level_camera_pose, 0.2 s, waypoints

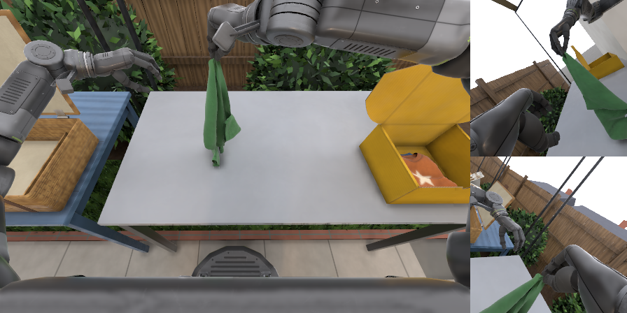R -42 224 442, -29 89 36, -55 -46 70, 0, tips 13 45 124, 21 53 126, 3 52 126, -13 47 122, -28 49 109. L -253 337 504, 54 81 23, -74 59 -33, 42, tips 15 -18 124, 21 -75 126, 4 -75 125, -12 -75 122, -27 -77 110. Base. Head 0 54. Camera 631, 0 82 57, 100 0 0
R489556360471589536445454570000t500500500i500500500m500500500r500500500l500500500 L437584376554581523426559467042t500500500i500500500m500500500r500500500l500500500 B500500500 E500500

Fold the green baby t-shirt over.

R492563360470587539447450569000t505532483i498480491m502489494 L438587376553581524426558467042 E500499
